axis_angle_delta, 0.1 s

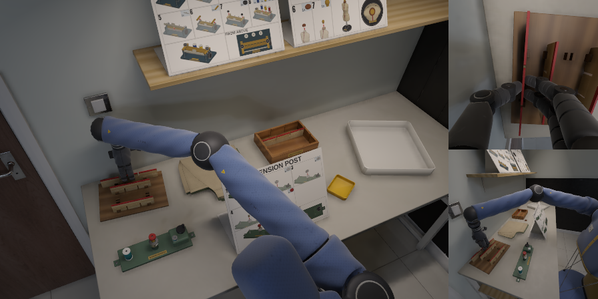R 954 211 57, 0 0 -100, -99 12 0, 1, tips 0 -13 178, 15 11 179, -15 11 179. Base. Camera -87 212 1184, 64 -28 -71, -40 -92 0

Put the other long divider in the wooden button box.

position: 0.0 0.0 0.4; gripper: 0.0; thumb: 0.0 0.9 -0.5; index: 0.0 -0.6 -0.4; middle: 0.0 -0.7 -0.4
